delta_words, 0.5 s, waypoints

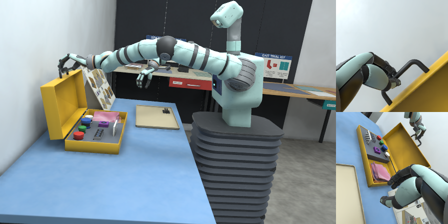R -103 307 1533, -11 99 -10, -71 -15 -69, 28, tips 12 19 104, 18 60 105, 4 60 105. L -433 207 1214, -72 70 -4, 70 72 4, 2, tips 13 -32 104, 17 -46 105, 4 -46 106. Base. Camera 488, 3 28 96, 99 -11 0

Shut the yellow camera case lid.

R right 1 ccw 1 open 1t500500500i500500500m500500500 L right 21 up 6 away 2 tipaway 0 close 2t502481492i499510496m500507497 B500500500
